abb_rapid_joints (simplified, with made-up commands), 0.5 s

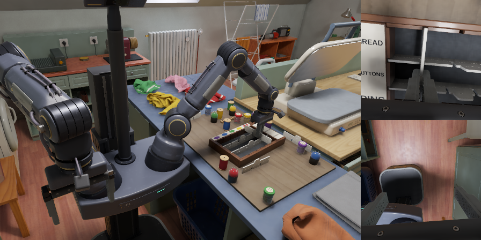R joints 6 1 17 97 -20 86 13, 370 -247 1136, 0 0 -100, 0 -100 0, 110. L joints 55 19 -29 92 8 52 -82, 142 641 920, 0 0 -100, 7 -100 0, 4. Torso joints 514. Base. Camera 813 -304 1598, -71 49 -50, 55 84 4
T_ROB_R: MoveAbsJ [5.7,1.1,16.5,97.4,-20.0,85.8,13.2], v10, fine, tool0;
T_ROB_R: g_MoveTo 110.0;
T_ROB_L: MoveAbsJ [55.3,18.7,-29.4,91.9,8.3,51.6,-82.0], v10, fine, tool0;
T_ROB_L: g_MoveTo 3.6;
Set_torso [514.3];
Set_base [0.0,0.0,0.0];

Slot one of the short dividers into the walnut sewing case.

T_ROB_L: MoveAbsJ [56.3,21.2,-28.7,92.7,9.5,48.5,-82.9], v50, fine, tool0;
T_ROB_L: g_MoveTo 0.0;
Set_base [0.0,-0.1,0.0];
